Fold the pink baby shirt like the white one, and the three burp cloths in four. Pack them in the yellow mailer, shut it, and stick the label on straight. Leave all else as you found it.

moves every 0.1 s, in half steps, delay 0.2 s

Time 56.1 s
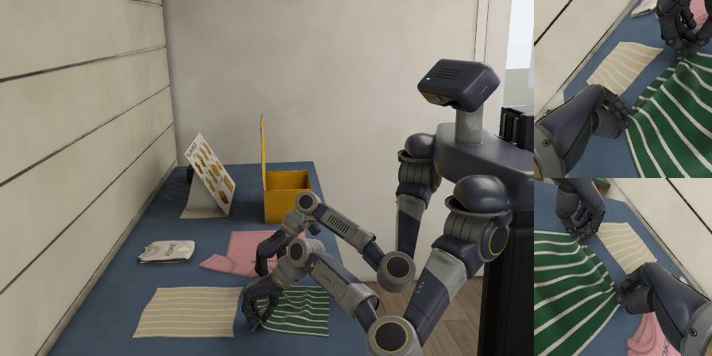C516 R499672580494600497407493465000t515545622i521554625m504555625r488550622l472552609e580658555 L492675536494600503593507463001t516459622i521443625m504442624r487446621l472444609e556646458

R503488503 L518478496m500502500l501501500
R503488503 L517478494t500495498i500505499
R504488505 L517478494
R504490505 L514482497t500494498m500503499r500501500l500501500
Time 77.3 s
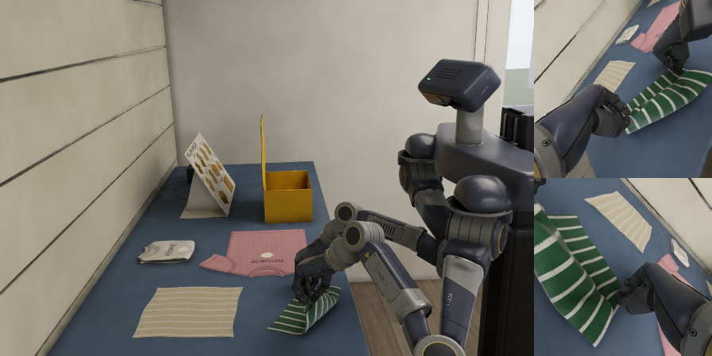C516 R524678578500600501400500497000t513542623i521547625m504549625r487547622l473549609e608644537 L523659529491599506583511446000t515458623i521443625m504444625r487448621l473446609e571648446

R472502516500482500500 L503506501496492493500
R470502517500482500500i499494498 L503504501496494493500
R472502516500482500500e443502513 L503504501496494493500
R472502516498482501500e445498513 L505506502496492493500
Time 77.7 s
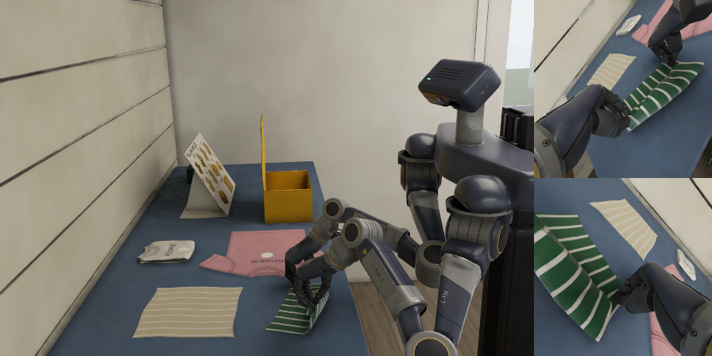C516 R518678581500600500401500485000t513543624i522548625m504550625r487547622l473549609e598646539 L524660528495600504587506450000t515458623i521443625m504444625r487448621l473446609e569648447

R474498515498484501500 L504506501496492495500
R487482513500490500500 L503502501497496497500
R502464506t503512496
R510454503i498493497
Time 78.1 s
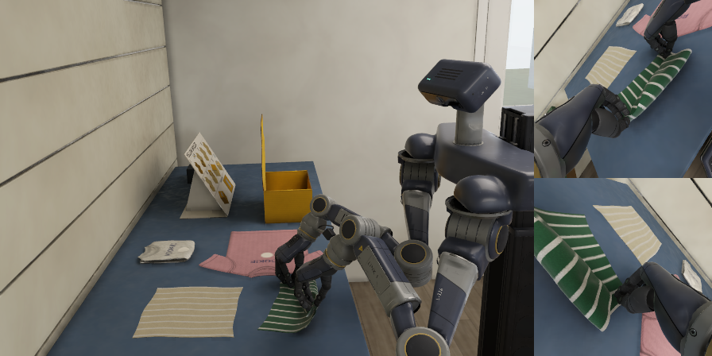C516 R512678584501600500404501472000t513543624i522549625m504550625r487547622l473549609e587646542 L524662528499600501589501455000t515458623i521443625m504444625r487448621l473446609e566646448

R511458502
R508474504t503512496m500496498
Rt503508498i499495498m500497499r500504500l500504500
Rt503508497
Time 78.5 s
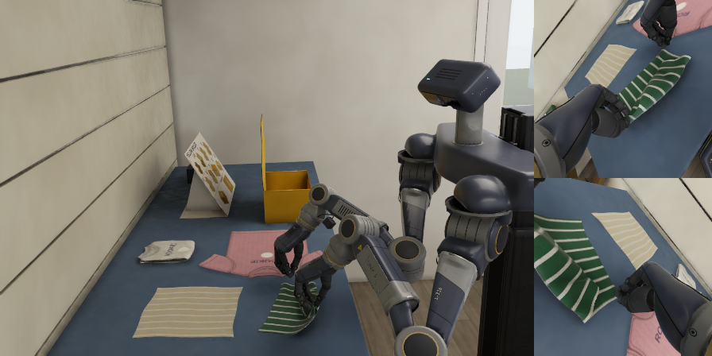C516 R513669585500600500405500470000t513544624i521550626m504551625r487547622l473549609e583643542 L524662528500600500590500455000t515458623i521443625m504444625r487448621l473446609e565646449

Rt503507498i500495498
Rt502502499i500498499m500499499
Rt502501500
Rt502501499
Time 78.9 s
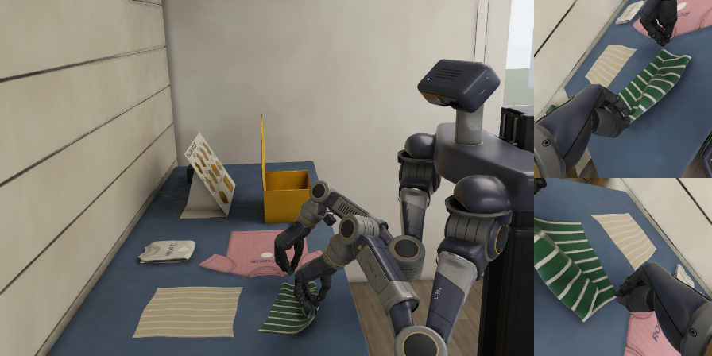C516 R513668585500600500405500470000t513544624i522551626m504551626r487551622l473553609e582643542 L524662528500600500590500455000t515458623i521443625m504444625r487448621l473446609e565646449

Rt502503499
Rm500498499
R503500501500496500500t501501500i500499500m501500500r500501500l499502500
R499500498500488500500t501488502i501512503m500510502r499514502l497512503
R498500494498480501500t501468502i502531502m499528502r499532502l498530502
R497500492498476501500t501459500i500538500m500538500r500534500l501533499e479496507
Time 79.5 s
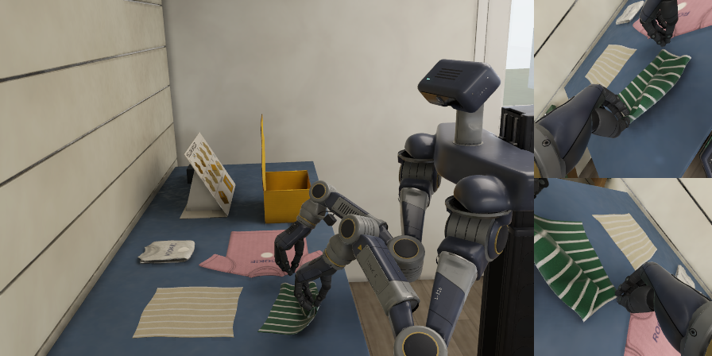C516 R512669584501600500406501466000t514541624i522554627m504553626r487554623l471556610e581643542 L524662528500600500590500455000t515458623i521443625m504444625r487448621l473446609e565646449

R498500494501476502500t500468498i499526498r501523499l502527496e481496507
R499500492501476502500t500484498i498515497m501517498r501511498l502513496
R500500494500478500500r500508498l501508497
R500500494500478500500
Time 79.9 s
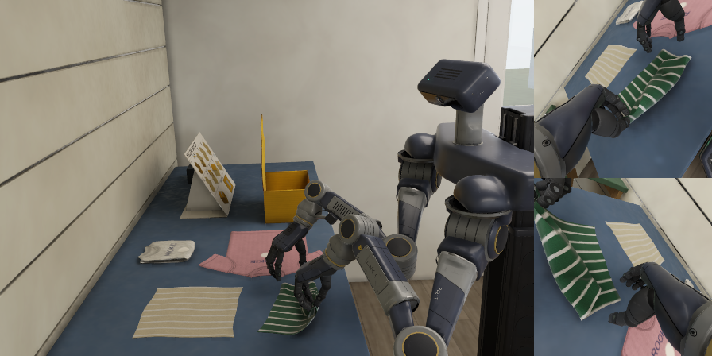C516 R512669582500600500414500450073t515502624i521590627m504590626r487588623l472591609e578643544 L524662528500600500590500455000t515458623i521443625m504444625r487448621l473446609e565646449

R498500494500476500500r500504499
R498500494500476500500
R499500492498478501500
R499502492498478501500
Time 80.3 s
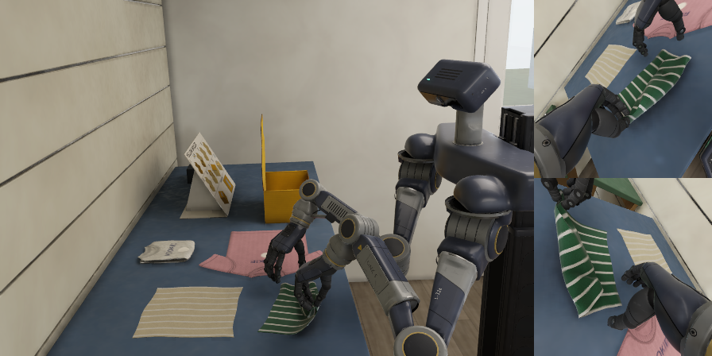C516 R511669581500600501424500435077t514501624i521593626m504593626r487594621l472595607e574643546 L524662528500600500590500455000t515458623i521443625m504444625r487448621l473446609e565646449

R500502494500476500500e482496510
R498500494500476500500
R497500492500478500500
R499500492500478500500
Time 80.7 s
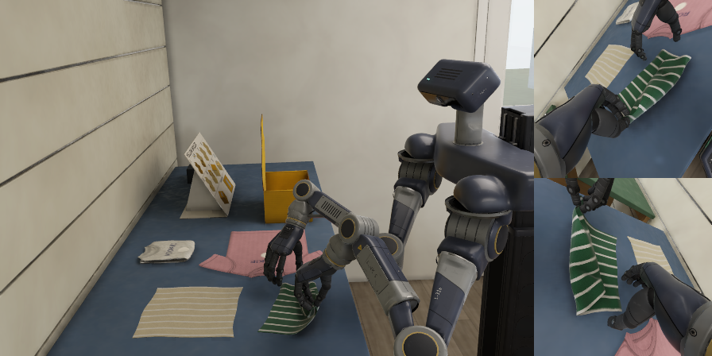C516 R510669579500600500437500423077t514501624i521593626m504593626r487594621l472595607e571643548 L524662528500600500590500455000t515458623i521443625m504444625r487448621l473446609e565646449

R500502494500478500500
R497504492498478501500
R496506489498480501500
R496508489498482501500
